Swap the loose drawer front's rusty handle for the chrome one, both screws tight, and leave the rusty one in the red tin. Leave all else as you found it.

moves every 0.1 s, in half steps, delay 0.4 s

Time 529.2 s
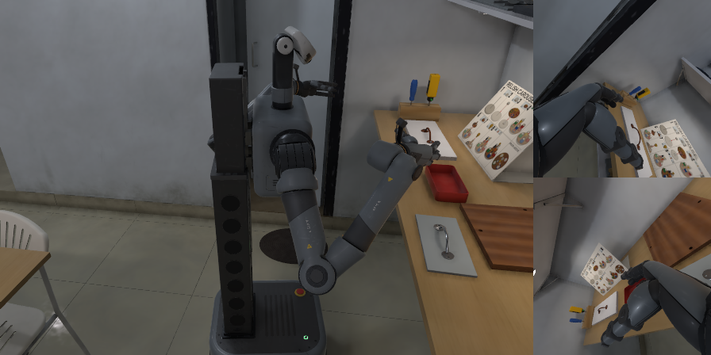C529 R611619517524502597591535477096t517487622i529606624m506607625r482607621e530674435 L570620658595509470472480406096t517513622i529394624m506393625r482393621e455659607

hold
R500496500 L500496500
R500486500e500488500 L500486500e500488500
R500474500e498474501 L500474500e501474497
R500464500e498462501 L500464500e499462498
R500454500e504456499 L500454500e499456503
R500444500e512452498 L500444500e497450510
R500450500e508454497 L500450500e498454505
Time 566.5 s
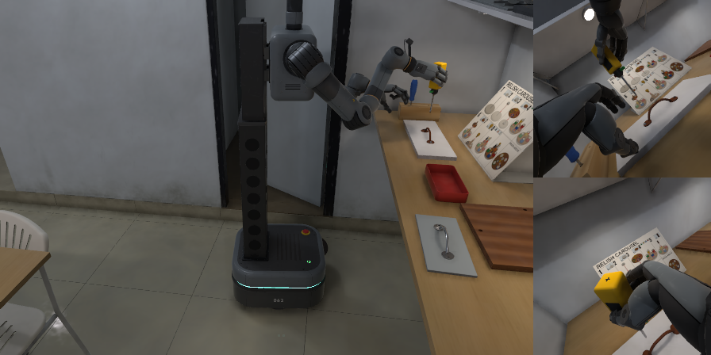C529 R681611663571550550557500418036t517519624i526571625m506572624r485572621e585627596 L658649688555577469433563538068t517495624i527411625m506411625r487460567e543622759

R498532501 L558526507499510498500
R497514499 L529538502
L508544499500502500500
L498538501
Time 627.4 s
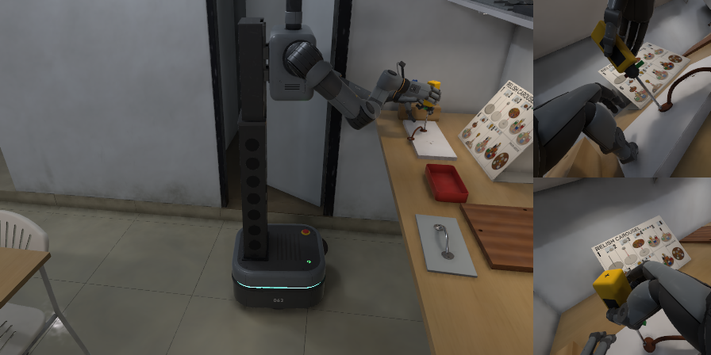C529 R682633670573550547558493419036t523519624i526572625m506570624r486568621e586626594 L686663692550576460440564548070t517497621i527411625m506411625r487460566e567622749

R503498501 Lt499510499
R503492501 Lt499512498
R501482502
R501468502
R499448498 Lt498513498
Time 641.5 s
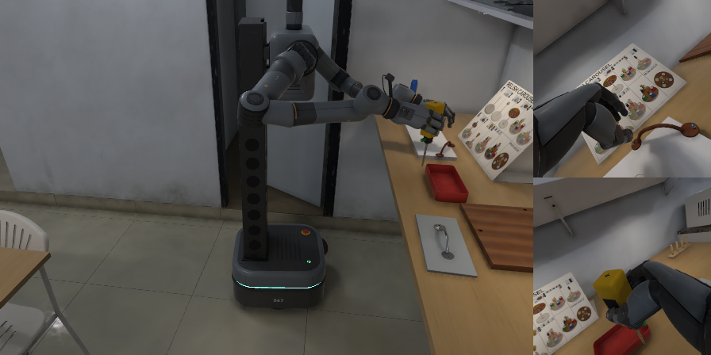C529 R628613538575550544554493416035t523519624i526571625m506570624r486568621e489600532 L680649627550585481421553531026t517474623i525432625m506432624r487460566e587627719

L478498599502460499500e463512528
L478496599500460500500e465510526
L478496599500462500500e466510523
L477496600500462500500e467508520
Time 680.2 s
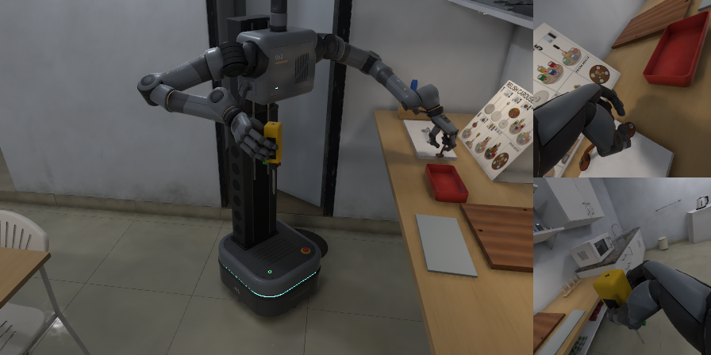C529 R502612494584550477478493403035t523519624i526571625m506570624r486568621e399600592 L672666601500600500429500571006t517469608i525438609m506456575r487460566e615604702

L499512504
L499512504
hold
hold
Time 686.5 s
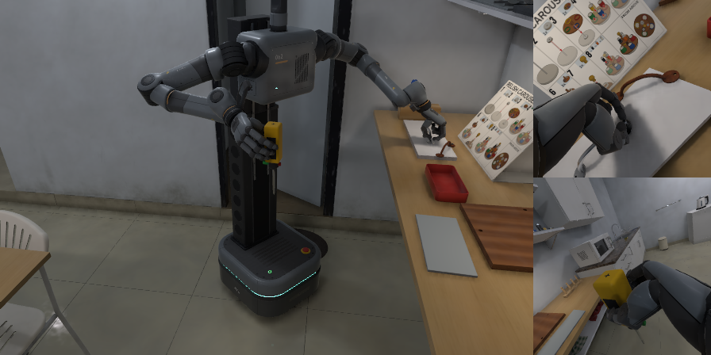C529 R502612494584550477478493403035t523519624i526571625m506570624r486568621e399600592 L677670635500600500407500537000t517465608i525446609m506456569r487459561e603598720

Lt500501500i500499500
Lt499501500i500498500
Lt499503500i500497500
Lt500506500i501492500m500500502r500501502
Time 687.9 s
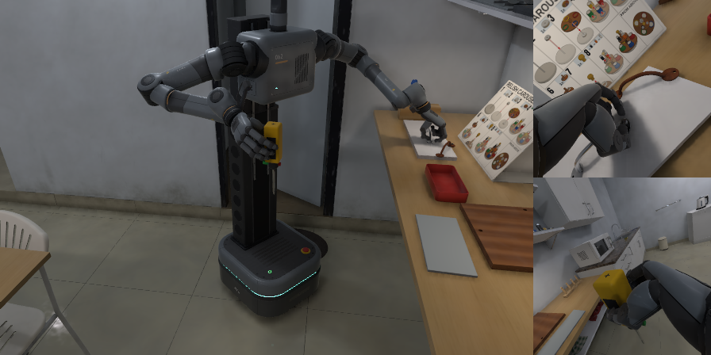C529 R502612494584550477478493403035t523519624i526571625m506570624r486568621e399600592 L677671635500600500407500537007t517470608i525437610m506456574r487460566e603599719

L509428501500506500500
L531448493500520500500
L554478485501532502500
L570496481501536502500
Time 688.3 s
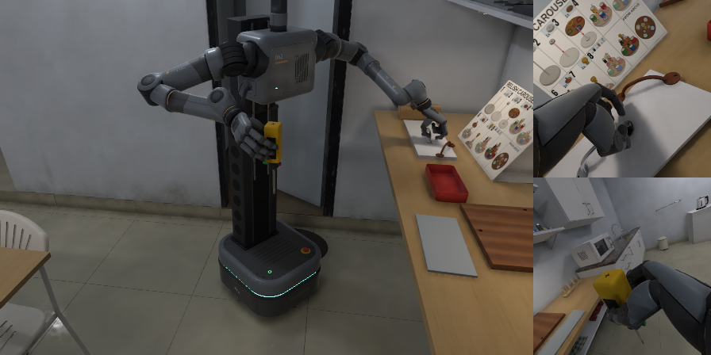C529 R502612494584550477478493403035t524519624i526571625m506570624r486568621e399600592 L678667635500600500407500537007t517470608i525437610m506456575r487460566e603597720

L570502483500536500500
L555518487499530498500
L533532492497522499500
L514538497
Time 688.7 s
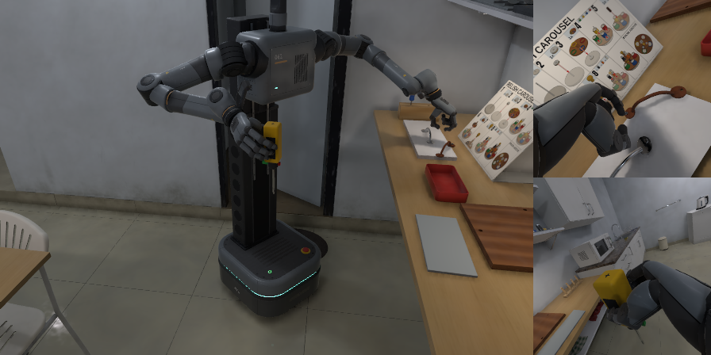C529 R502612495584550477478493403035t524519624i526571625m506570624r486568621e399600592 L686657632499600501415499552007t517470608i525437610m506456575r487460566e608588718

L501534504499502498500
L498522505
hold
hold
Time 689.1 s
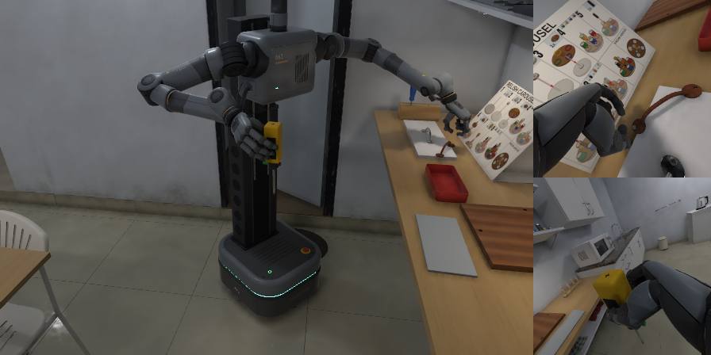C529 R502612494584550477478493403035t524519624i526571625m506570624r486568621e399600592 L697662628499600500427499568007t517470608i525437610m506456575r487460566e615591709

L496500506500500500500
hold
L498502505
L499510504
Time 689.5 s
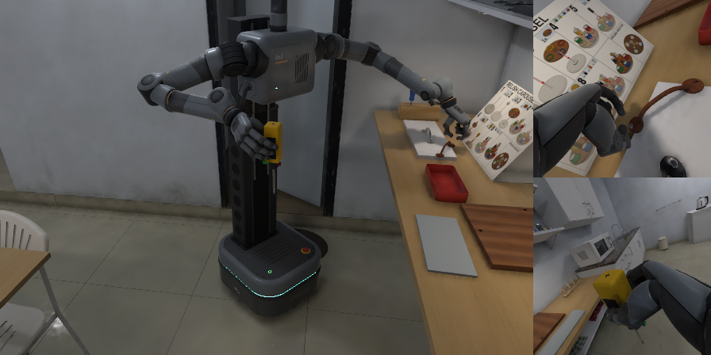C529 R502612494584550477478493403035t524519624i526571625m506570624r486568621e399600592 L698666628500600500427500568007t517470608i525437610m506456575r487460566e615594707

L499516504
L499520503500498500500
L497522503
L497520503
L499514504
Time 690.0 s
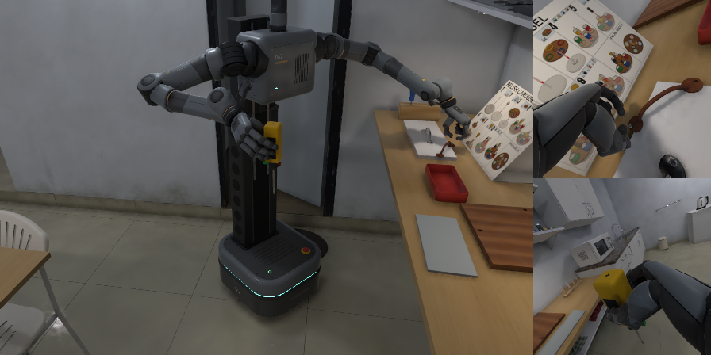C529 R502612494584550477478493403035t524519624i526571625m506570624r486568621e399600592 L697666628500600500427500568007t517470608i525437610m506456575r487460566e615595707

L499512504
L498512505
hold
hold
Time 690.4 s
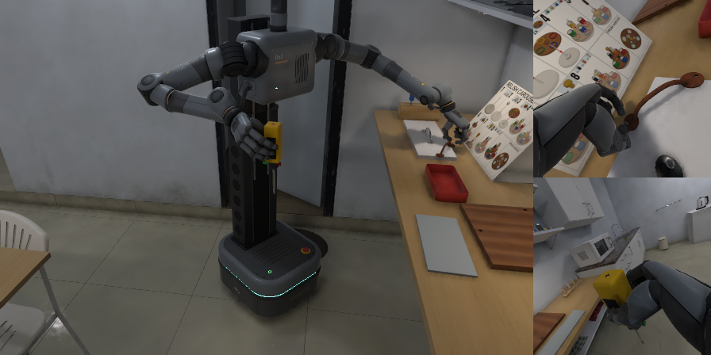C529 R502612494584550477478493403035t524519624i526571625m506570624r486568621e399600592 L698671628500600500426500568007t517470608i525437610m506456575r487460566e615598706

Lt501497499i500504499
Lt500495500i499506500
hold
Lt500497500i500505500
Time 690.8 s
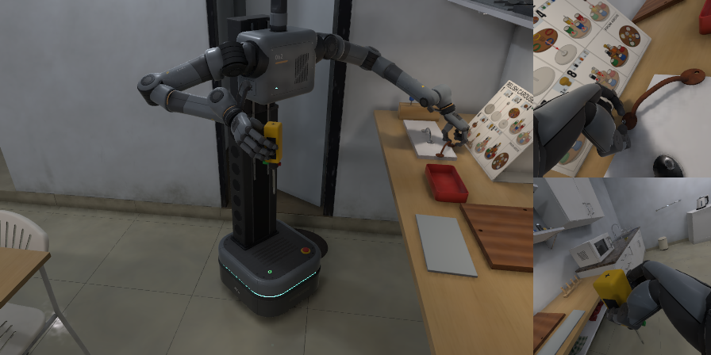C529 R502612494584550477478493403035t524519624i526571625m506570624r486568621e399600592 L698672628500600500426500568007t517470608i525437609m506456575r487460566e615599705

Lt500498500i499506500
Lt500502500
Lt500501499i500501499
Lt501498498i500501498m500500498r500500498
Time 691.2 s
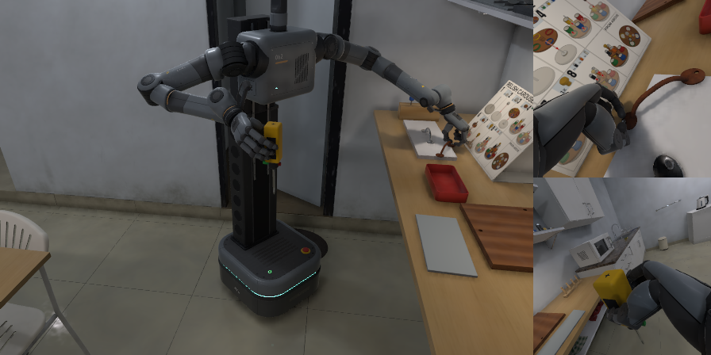C529 R502612494584550477478493403035t524519624i526571625m506570624r486568621e399600592 L698672628500600500426500568000t517466608i525443609m506456575r487460566e614599705

Lm500500497r500500497
Lt501496499i500502499
Lm500500497r500500497
Lt500497500m500500497r500499498
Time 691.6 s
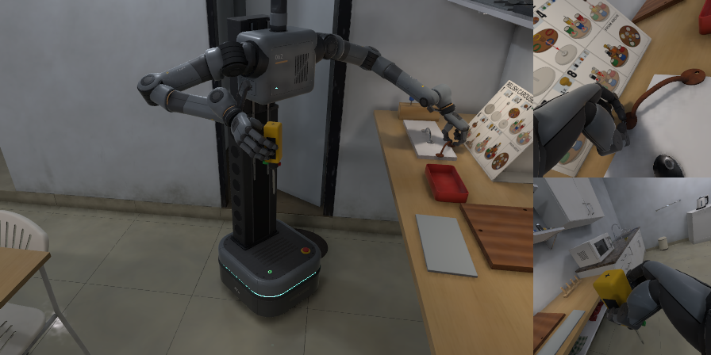C529 R502612494584550477478493403035t524519624i526571625m506570624r486568621e399600592 L698672628500600500426500568000t517467608i524447609m506456575r487460566e614599705

hold
hold
L498496505
L498492505
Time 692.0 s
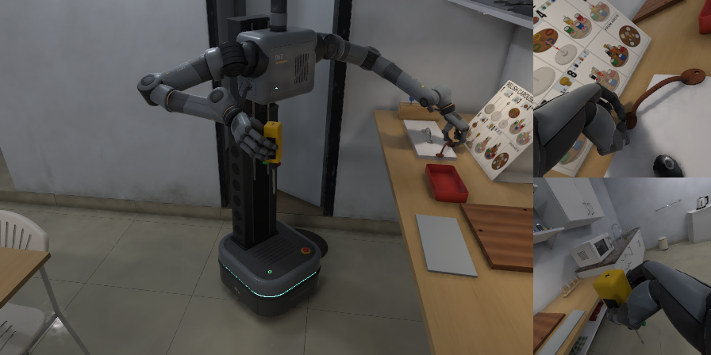C529 R502612494584550477478493403035t524519624i526571625m506570624r486568621e399600592 L698672628500600500426500568000t517465607i525446609m506456571r487460563e614599705

Rt500530492i498483496r500495498 L499486503
L499482503
L498472505e512490487
L498462507
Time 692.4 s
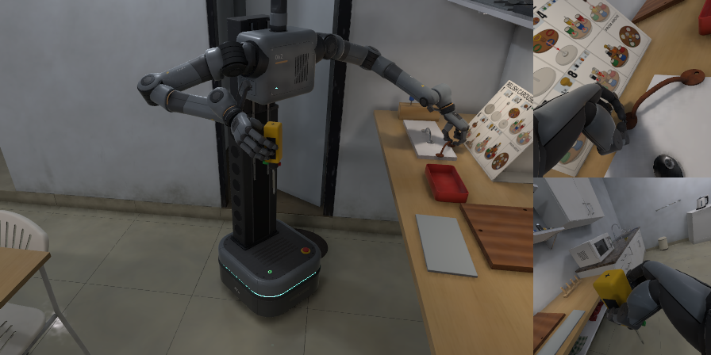C529 R502612494584550477478493403035t524519624i526571625m506570624r486568621e399600592 L698672628500600500426500568000t517465608i525446609m506456569r487459562e614599706

L497448514498494501500
L492442526498486501500
L490460542500476500500
L486486556500468500500
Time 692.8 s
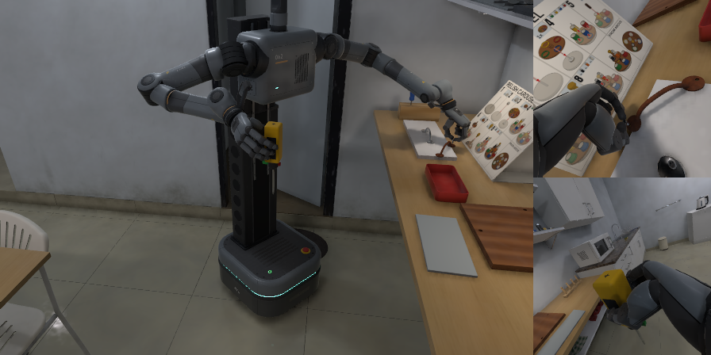C529 R502612494584550477478493403036t523518624i526571625m506570624r486567620e399600592 L698667628500600500427500568000t517465608i525447609m506456569r487459562e615595707

L484500563500464500500
L484502563500464500500
L484502561500464500500
L483502559500464500500
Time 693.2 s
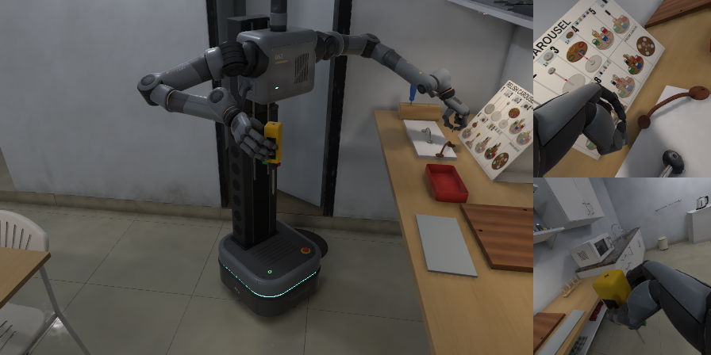C529 R502612494584550477478493403036t523518624i526571625m506570624r486567620e399600592 L696657634500600500418500558000t517465608i525447609m506456569r487459562e613586711

L483502559500464500500
L483502559500464500500
L482502557500464500500e492506507
L482502557500464500500
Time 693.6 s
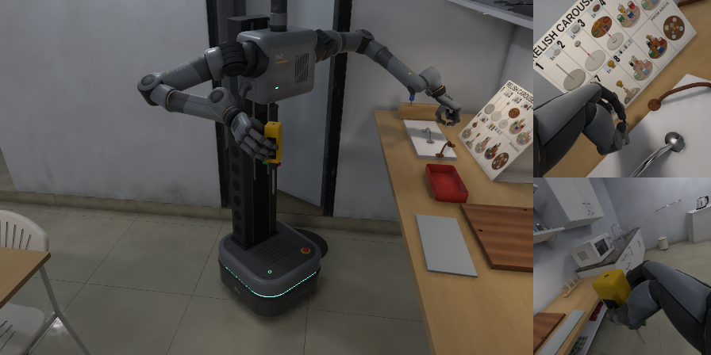C529 R502612494584550477478493403036t523518624i526571625m506570624r486567620e399600592 L694657646500600500406500534000t517465608i525447609m506456569r487459562e608583718

L482502557500464500500
L484504557501466502500
L485506552501468502500
L487510545500472500500
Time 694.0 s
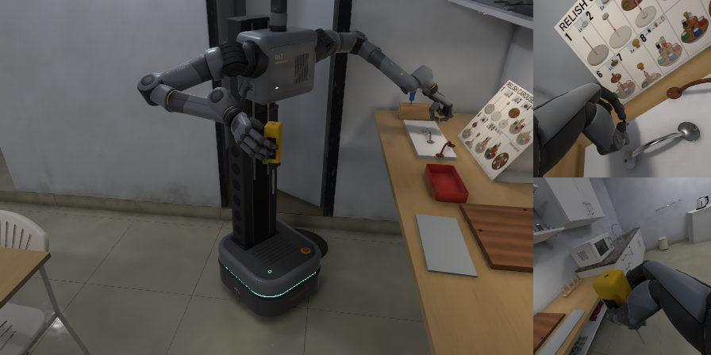C529 R502612494584550477478493403036t523518624i526571625m506570624r486567620e399600592 L691657658500600500400500507000t517465608i525447609m506456569r487459562e602585724

L491518529500482500500
L495524515
Rr500496499 L498518505
L497508503
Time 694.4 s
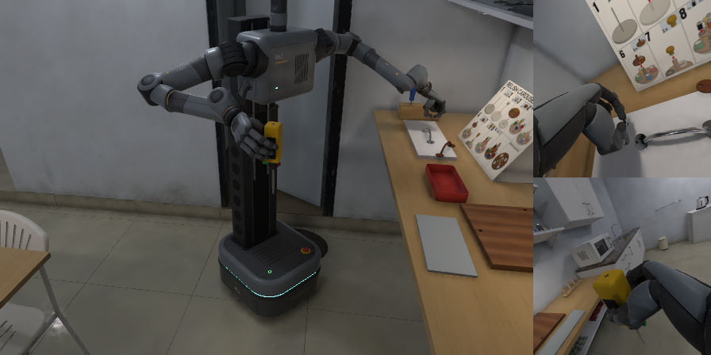C529 R502612494584550477478493403036t523518624i526571625m506570624r486567620e399600592 L688658669500600500402500481000t517465608i525447609m506456569r487459562e597588728

hold
L497502503
L497502503
L490510502
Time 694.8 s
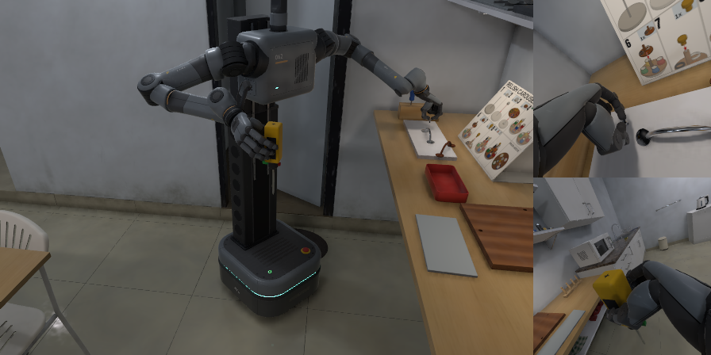C529 R502612494584550477478493403036t523518624i526571625m506570624r486568621e399600592 L687661672500600500403500476000t517465608i525447609m506456569r487459562e595590728

L481518500e510502492
L477526502e510502492
L479528501t501497498r500500499
L486528503
L492524503
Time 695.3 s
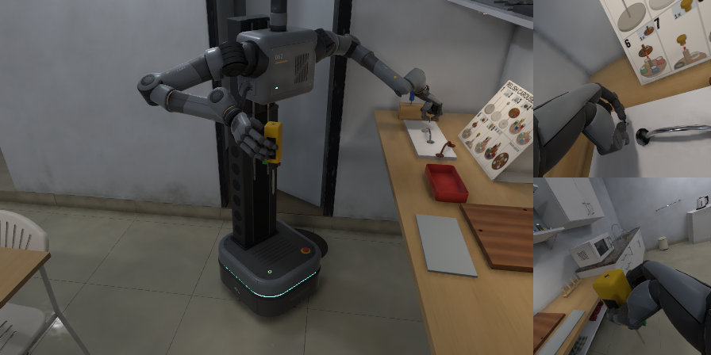C529 R502612494584550477478493403036t523518624i526571625m506570624r486568621e399600592 L687662672500600500403500476000t517465608i525447609m506456569r487459562e595590728

L497514503
hold
hold
hold
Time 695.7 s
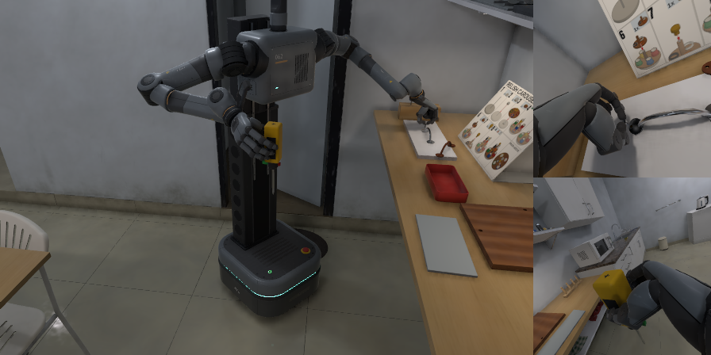C529 R502612494584550477478493403036t523518624i526571625m506570624r486568621e399600592 L683667671500600500403500476000t517465608i525446609m506456569r487459561e594591729

L499504504
L499508504
L497510503
L497512503
L497510503
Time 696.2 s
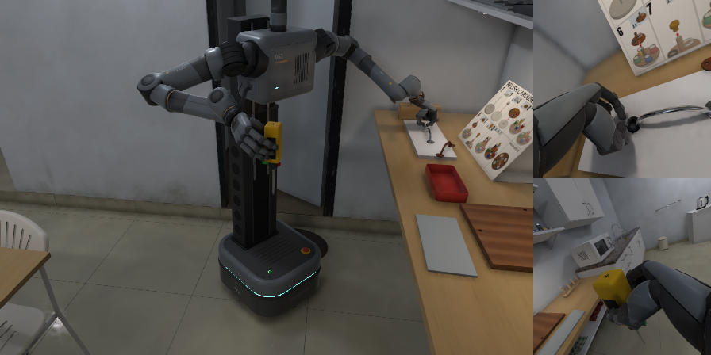C529 R502612494584550477478493403036t523518624i526571625m506570624r486568621e399600592 L683669671500600500403500476000t517465608i525446609m506456569r487459561e594592729

L497508503t501498499i500501500
Lt500499500
L499504503t500501500i500499500
Lt500502500
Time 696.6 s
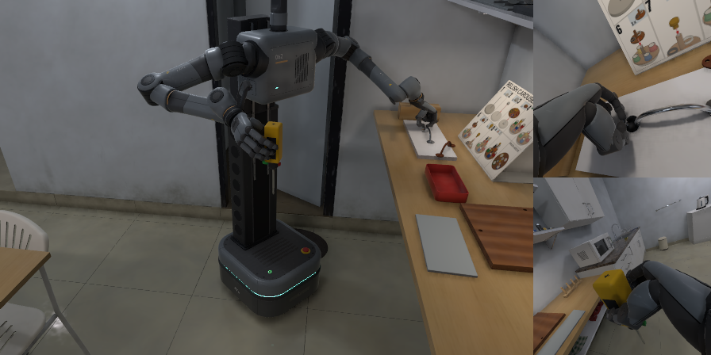C529 R502612494584550477478493403036t523518624i526571625m506570624r486568621e399600592 L683671672500600500403500476000t517465608i525446609m506456569r487459561e594593728

Lt500503500i500497500
Lt500505500i501493500m500500502r500500502
Li501493500m500500504r500501504
Lt500502500m500500504r500501504
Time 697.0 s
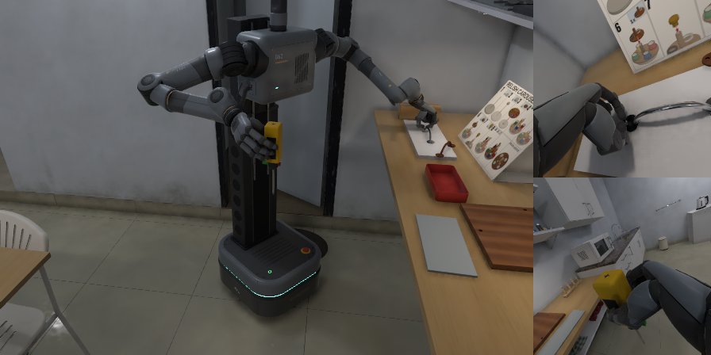C529 R502612494584550477478493403036t523518624i526571625m506570624r486568621e399600592 L683671671500600500403500476000t517465608i525446609m506456569r487459561e594593728

Lm500500503r500501503
Li500499500m500500502r500500502
hold
Lm500500501r500500501
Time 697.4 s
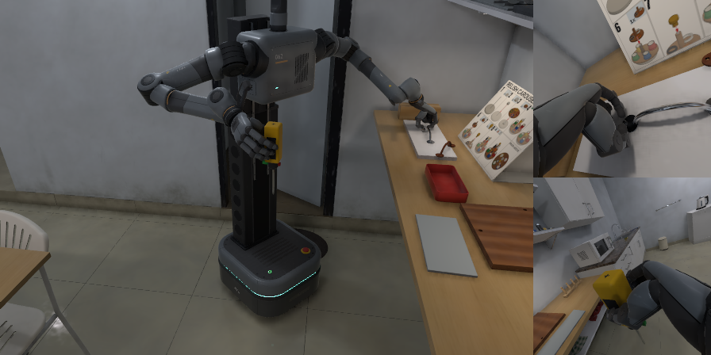C529 R502612494584550477478493403036t523518624i526571625m506570624r486568621e399600592 L683671671500600500403500476005t517470608i525440609m506456571r487459563e595593728

hold
hold
hold
Rt502530491
L496502501
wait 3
L497488503
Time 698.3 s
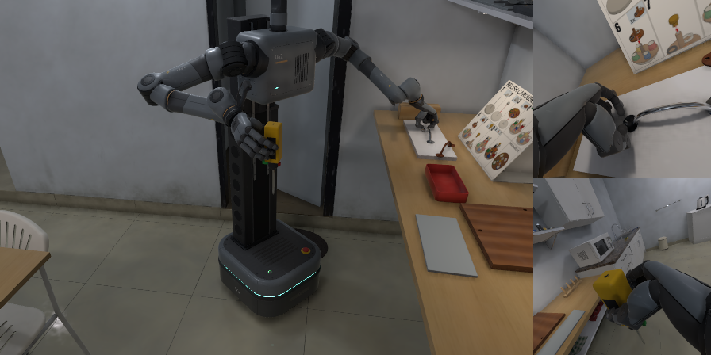C529 R502612494584550477478493403036t523518624i526571625m506570624r486568621e399600592 L683671671500600500403500476006t517470608i525438609m506456575r487460566e595593728

L498472505
L498450505
L498436505e512472498
L498444501e515476495
